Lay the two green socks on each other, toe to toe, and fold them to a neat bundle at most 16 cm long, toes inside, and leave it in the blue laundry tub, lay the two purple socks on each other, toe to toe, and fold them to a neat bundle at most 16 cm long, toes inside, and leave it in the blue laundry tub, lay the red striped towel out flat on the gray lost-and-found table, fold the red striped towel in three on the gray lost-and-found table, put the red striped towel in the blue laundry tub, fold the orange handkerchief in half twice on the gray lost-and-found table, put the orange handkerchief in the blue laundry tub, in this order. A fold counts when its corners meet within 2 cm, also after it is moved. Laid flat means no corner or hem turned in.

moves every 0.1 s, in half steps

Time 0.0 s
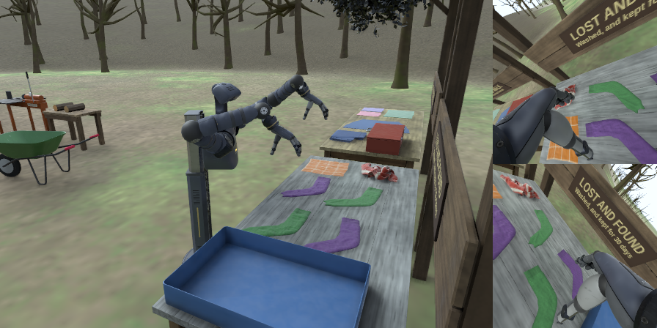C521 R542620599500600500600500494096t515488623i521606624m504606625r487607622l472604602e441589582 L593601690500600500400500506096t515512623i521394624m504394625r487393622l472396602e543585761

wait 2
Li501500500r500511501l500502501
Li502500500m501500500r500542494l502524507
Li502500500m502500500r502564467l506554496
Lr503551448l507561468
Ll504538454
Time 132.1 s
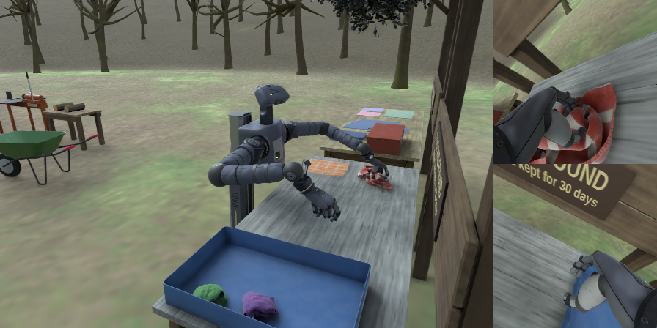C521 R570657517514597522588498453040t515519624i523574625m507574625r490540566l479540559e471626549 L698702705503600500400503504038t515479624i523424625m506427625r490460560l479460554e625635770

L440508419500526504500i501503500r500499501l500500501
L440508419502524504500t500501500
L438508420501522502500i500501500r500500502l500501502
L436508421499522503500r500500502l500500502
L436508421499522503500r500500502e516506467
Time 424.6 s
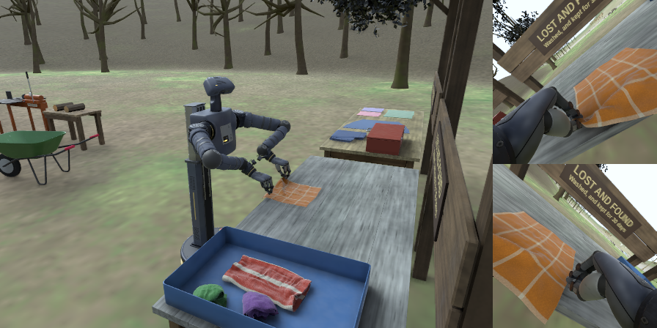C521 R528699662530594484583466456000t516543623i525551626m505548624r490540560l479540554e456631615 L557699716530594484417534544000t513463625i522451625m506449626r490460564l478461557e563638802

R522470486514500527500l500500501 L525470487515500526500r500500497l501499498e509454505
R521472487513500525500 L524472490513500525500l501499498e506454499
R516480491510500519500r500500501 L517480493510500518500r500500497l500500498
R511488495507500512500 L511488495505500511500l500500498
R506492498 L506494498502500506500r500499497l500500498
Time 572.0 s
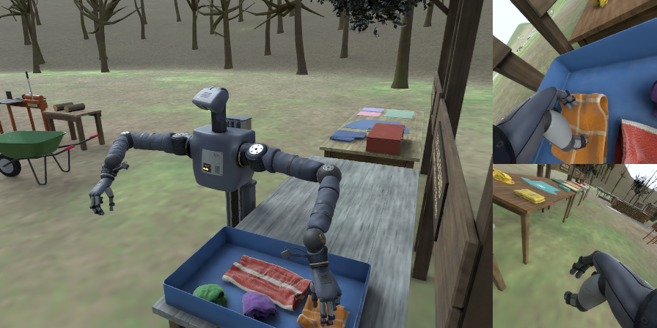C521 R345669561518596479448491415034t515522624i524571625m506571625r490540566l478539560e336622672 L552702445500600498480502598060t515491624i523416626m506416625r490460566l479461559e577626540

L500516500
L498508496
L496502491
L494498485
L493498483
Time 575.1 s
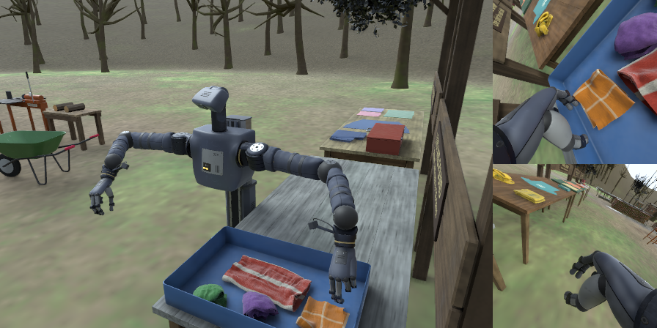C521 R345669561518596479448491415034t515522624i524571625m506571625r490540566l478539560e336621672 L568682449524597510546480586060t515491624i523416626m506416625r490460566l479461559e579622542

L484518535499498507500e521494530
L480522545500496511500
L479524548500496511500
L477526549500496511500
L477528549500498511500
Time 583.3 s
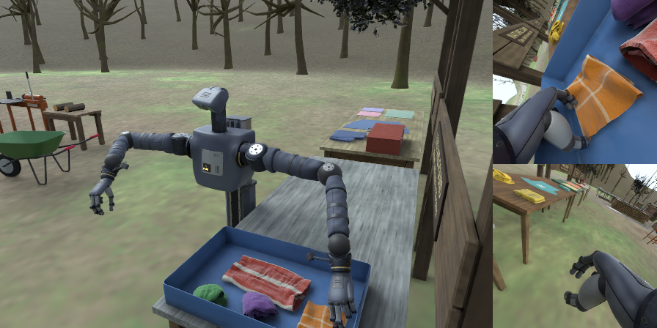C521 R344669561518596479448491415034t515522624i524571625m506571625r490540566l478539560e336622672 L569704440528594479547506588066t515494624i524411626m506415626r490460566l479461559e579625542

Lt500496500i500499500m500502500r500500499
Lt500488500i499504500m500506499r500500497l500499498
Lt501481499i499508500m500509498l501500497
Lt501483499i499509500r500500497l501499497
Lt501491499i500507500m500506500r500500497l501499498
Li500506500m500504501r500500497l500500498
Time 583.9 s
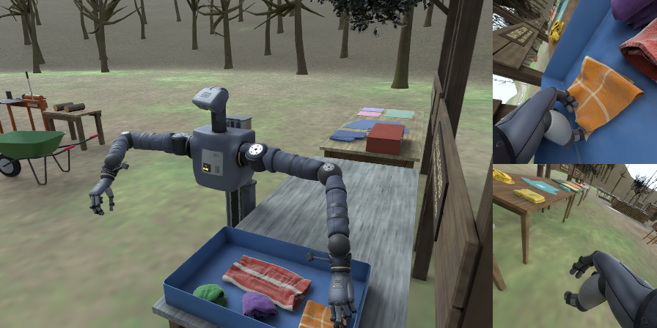C521 R344669561518596479448491415034t515522624i524571625m506571625r490540566l478539560e336622672 L569704440528594479547506588039t516476624i523418625m506424624r490460563l479460556e579625542

Lt500501500m500504501r500500497l500500498
Lr500500497l500500498
Li501503500m500502500r500499498l500499499
Lt499501501r500498500
L500500500t499502501r500499502l500500502
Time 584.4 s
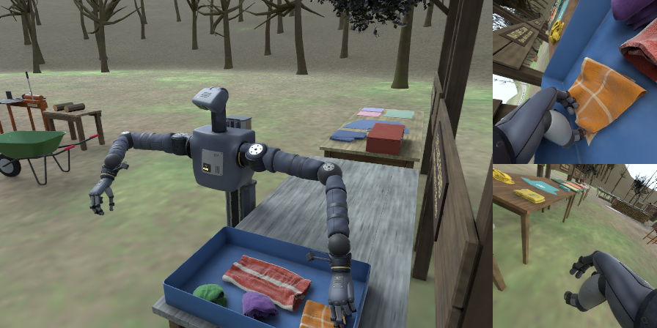C521 R344669561518596479448491415034t515522624i524571625m506571625r490540566l478539560e336622672 L569704440528594479547506588037t515478624i523422625m506429625r490459559l479459554e579625542

L501494502r500500503
L503484501i500502500l500501503
L503474501r500500502
L501470502t500504500i500499500m500494501r500500502
L501468502501500502500t500513500i500491500m500486501l500500502
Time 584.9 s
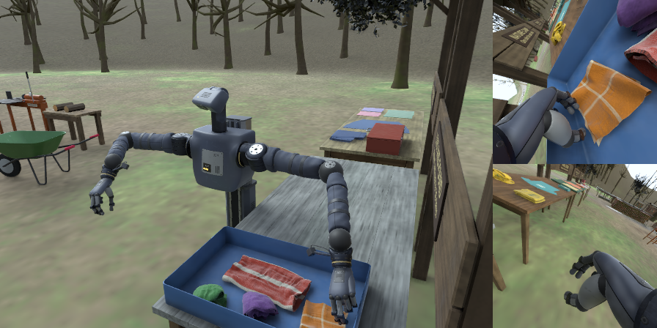C521 R345669561518596479448491415034t515522624i524571625m506571625r490540566l478539560e336622672 L570700441528594479547506588038t515479625i524424625m506428625r490459563l478461557e580624544

L503468501509500501500r500500502
L502464499518500501500i500493500r500500502
L500462500527498502500l501500501
L501460502532498504500
L498462501532500504500
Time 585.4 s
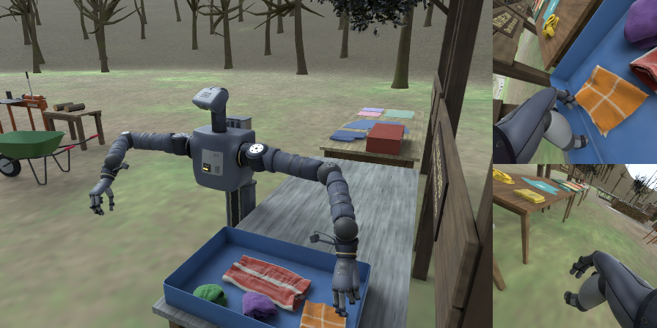C521 R345669561518596479448491415034t515522624i524571625m506571625r490540566l478539560e336622672 L570689442525597500546488588061t515492624i524415625m506415626r490459565l479461559e578624541

L498470501525500502500
L499484503515500500500
L501494502506500499500
hold
hold
hold
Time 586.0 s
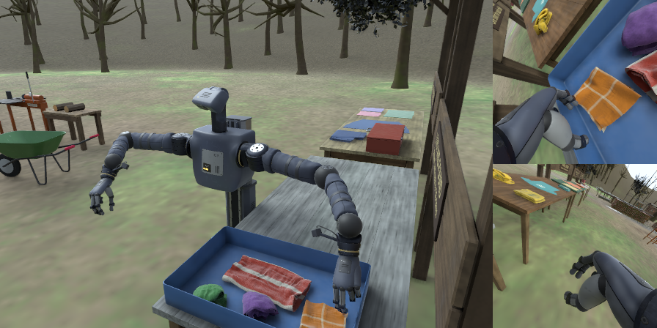C521 R345669561518596479448491415034t515522624i524571625m506571625r490540566l478539560e336622672 L570685443525596510546479586062t515492624i524415625m506415626r490459565l479461559e574626536

L490504507499496503500t500495500i500505500m500505500
L479508511496494506500
L467514519493492509500t500495500m500505500
L457518522490488513500t500496500m500502499
L456518523491486515500t501487498i500506499m500506498r500500498l500500499
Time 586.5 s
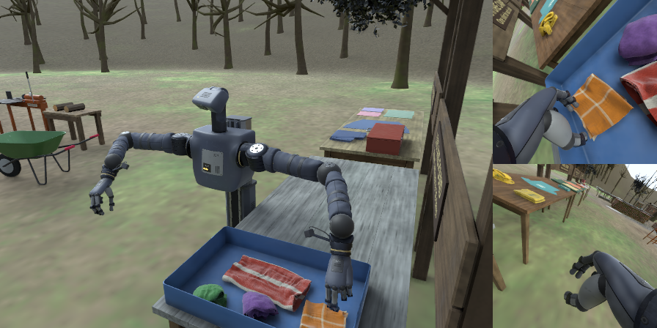C521 R345669561518596479448491415034t515522624i524571625m506571625r490540566l478539560e336622672 L563688446518598506541487590051t515486625i524420625m506420626r490459565l479461559e578624541

L454520524491486515500t500498500i500502500m500502500r500500501l500500501
L454520524491488515500t500502500m500499500
L454520524491488515500m500497501
L456520523491488515500i500499500
L459520522490488513500
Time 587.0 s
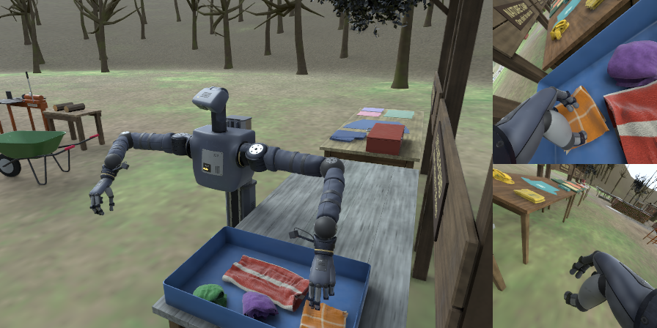C521 R345669561518596479448491415034t515522624i524571625m506571625r490540566l478539560e336622672 L549694452504600499531500595048t515485624i524422625m506421625r490459566l479461560e582621547

L468522516493490509500
L481524510496494506500
L491524504
L498524501501500502500
L500524500
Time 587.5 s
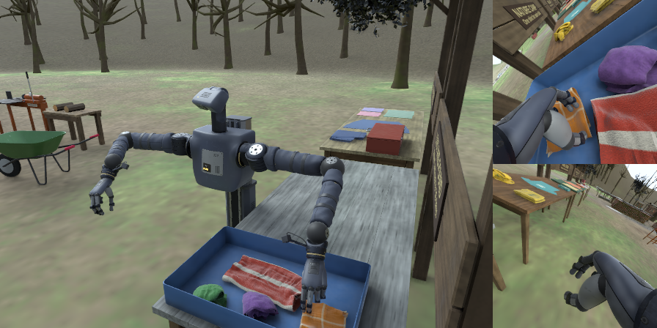C521 R345669561518596479448491415034t515522624i524571625m506571625r490540566l478539560e336622672 L544700455499600495526505596049t515485624i524421625m506421625r490459566l479461560e582621547

L500522500
L500518500
L500514500
hold
hold
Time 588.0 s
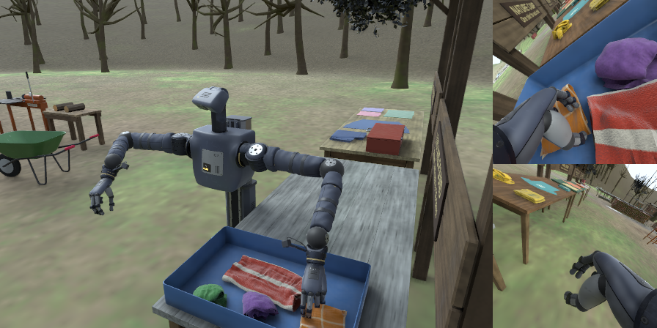C521 R345669561518596479448491415034t515522624i524571625m506571625r490540566l478539560e336622672 L544705454498600496526505596049t515485624i524421625m506421625r490459566l479461560e581622545

hold
Lt500495500i500504500m500504500
Li500505500m500505500
L502502499t500495500i500505500m500505500
Lt500496500i500505500m500505500
Lt500496500
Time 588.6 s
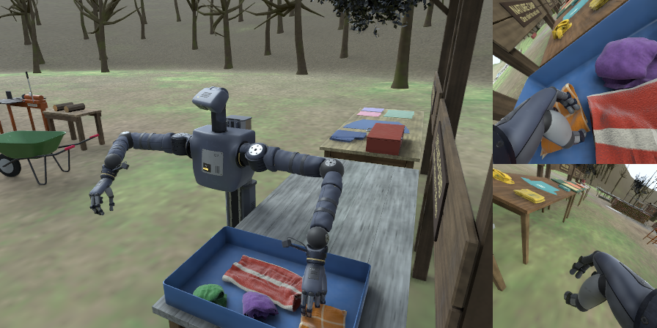C521 R344669561518596479448491415034t515522624i524571625m506571625r490540566l478539560e336622672 L544705455498600496526504596038t515481624i524428625m506427625r490459566l479461560e581622545

L500502500t500493499i500504499m500504499r500500499l500500499
Lt502478495i499510498m500510497r500500497l500500497
Lt503470490i498515496m499515494
Lt502480494i499511498m500511497r499500497l501500497
Lt500496500i500504500m500504500r499500497l501499498
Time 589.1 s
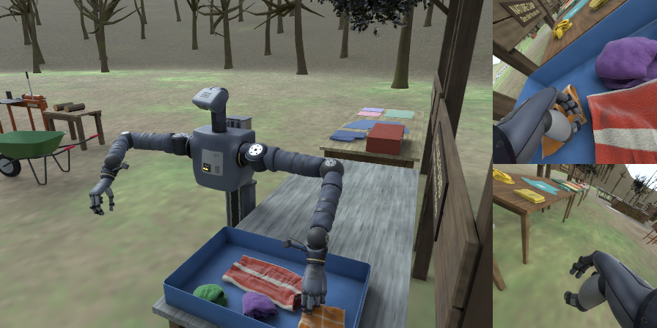C521 R345669561518596479448491415034t515522624i524571625m506571625r490540566l478539560e336622672 L544705454498600496526505596002t517457619i523439623m506440622r490459563l479461557e581623545

Lt499505503i500501501m500499502l501499498
Lt499506503r500500497l500500498
L500500500497500499500t499506503i500500501m500500502l500500498
L503498501486498502500t499505502i501500501m500500501r500499497l500500498
L504494505475498507500t499504502l500499499
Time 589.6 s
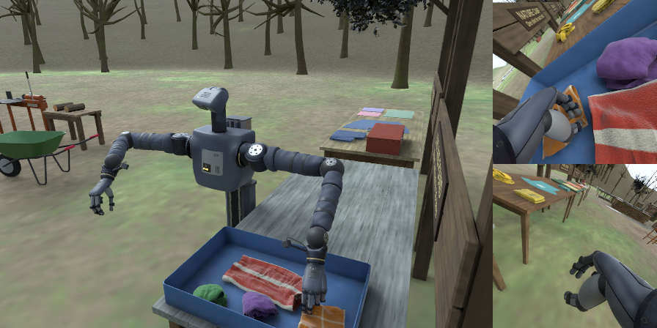C521 R344669561518596479448491415034t515522624i524571625m506571625r490540566l478539560e336622672 L544705454498600491526509596008t516463622i523440625m506440624r490459559l479460554e582622546

L501482508475500508500t499510502i501494501m500494501r500500505l500500504
L499472507481502506500t499510501r500500505l500500504
L499458503489502505500t500515501i500486500m500487501
L502452499498500501500t500503500i500497500m500497500r500500502l500500502
L509466496507502497500t500508500i500491500m500491500r500500502
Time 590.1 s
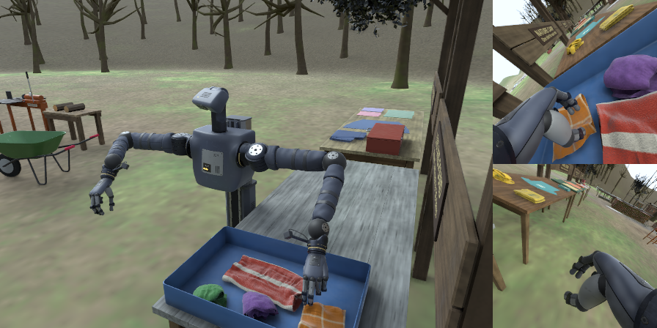C521 R345669561518596479448491415034t515522624i524571625m506571625r490540566l478539560e336622672 L545695455494597478526523594032t515477624i524430626m506430625r490459564l478460558e585617552

L516484491515506494500t500513500i500487500m500487500
L522492486520508491500r500501501
L523490484525512492500r500501501l501501501
L523488484525514492500m500497500
L524488485525512492500
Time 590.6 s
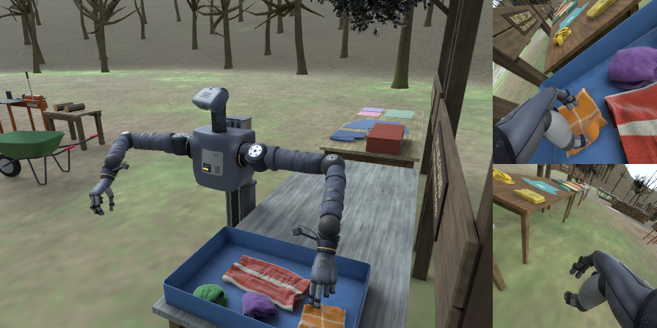C521 R345669561518596479448491415034t515522624i524571625m506571625r490540566l478539560e336622672 L552692452501600499535501593059t515490624i524416625m506416625r490460566l479461559e583619548

L526488485526512489500
L526488485526512489500
L522490486523510492500
L518494490517508493500
L509496496509504496500
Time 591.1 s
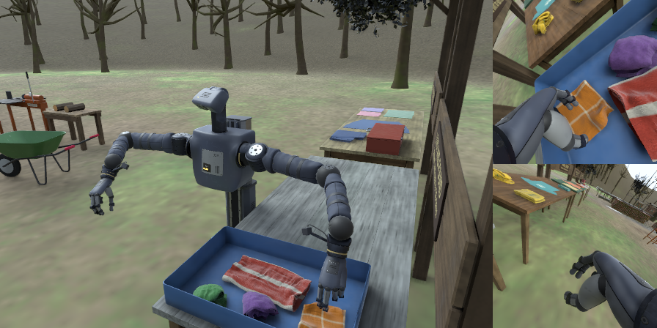C521 R345669561518596479448491415034t515522624i524571625m506571625r490540566l478539560e336622672 L558689449509598518543480588060t515491624i524416625m506416625r490460566l479461559e576626539

hold
hold
hold
L507498497498502494500
L516494491495504489500
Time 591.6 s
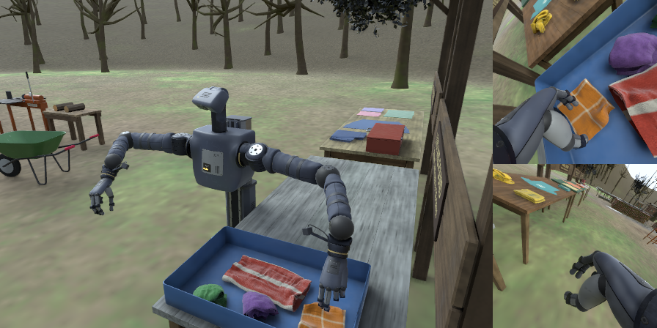C521 R345669561518596479448491415034t515522624i524571625m506571625r490540566l478539560e336622672 L559689449512598518544479588060t515491624i524416625m506416625r490460566l479461559e576627538

L522488486491506484500
L528486484490506481500
L532484484489508479500
L532484484490508481500
L527488486491506484500
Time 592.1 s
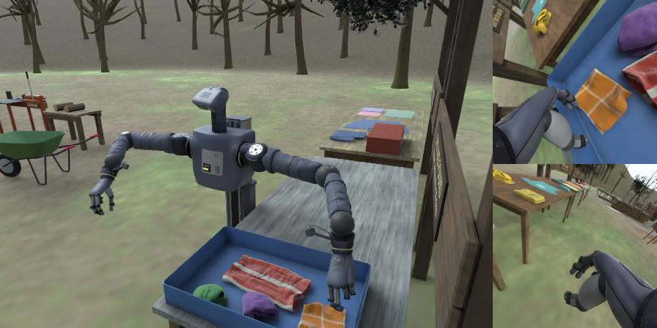C521 R345669561518596479448491415034t515522624i524571625m506571625r490540566l478539560e336622672 L568685444529595507546479587060t515491624i524416625m506416625r490460566l479461559e576626538

L519492490493504488500
L511496495497502493500
hold
hold
L499490509497500503500
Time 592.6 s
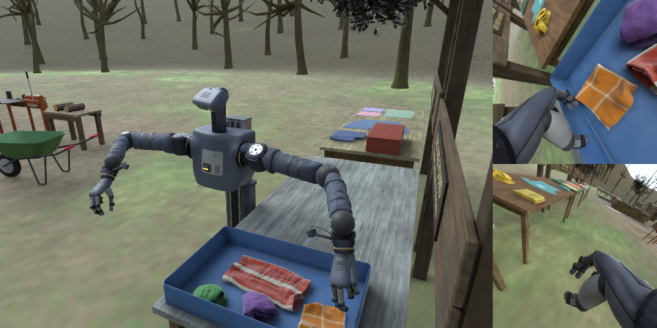C521 R345669561518596479448491415034t515522624i524571625m506571625r490540566l478539560e336622672 L570684443533594504546480586060t515491624i524416625m506416625r490460566l479461559e576626538

L502478519494500507500
L505462533489500511500
L506448545486500517500
L506442556484498520500
L502442562486498519500
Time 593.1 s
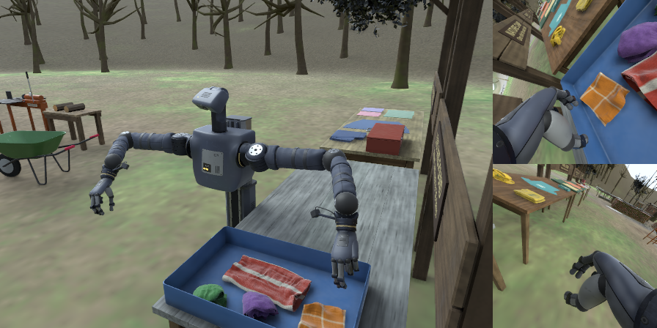C521 R345669561518596479448491415034t515522624i524571625m506571625r490540566l478539560e336622672 L571673452523597494547494588060t515491624i524416625m506416625r490460566l479461559e585615553

L500448565490500517500e530460581
L499454568492500517500
L497460571494500516500
L496462571495502515500
L494460568497502514500
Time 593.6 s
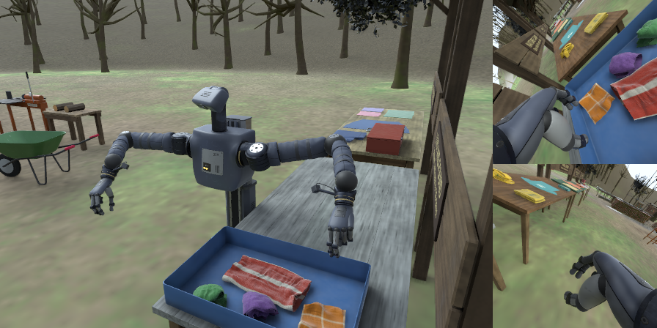C521 R345669561518596479448491415034t515522624i524571625m506571625r490540566l478539560e336621672 L569661471508599486547509588060t515491624i524416625m506416625r490460566l479461559e591606575

L496464562497502514500
L499474548498500512500
L500484530501500506500
L499492513
L499498503501500502500
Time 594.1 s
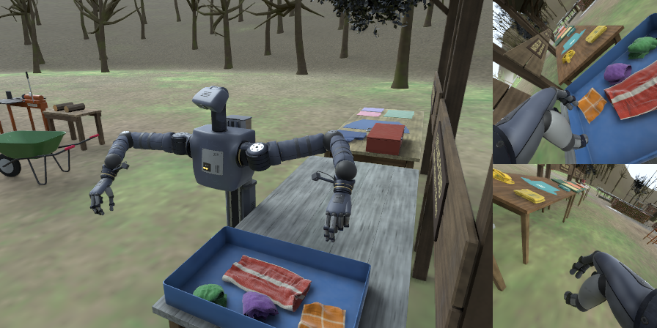C521 R345669561518596479448491415034t515522624i524571625m506571625r490540566l478539560e336621672 L568654482500599484546514587060t515491624i524416625m506416625r490460566l479461559e592605588

hold
hold
hold
hold
hold
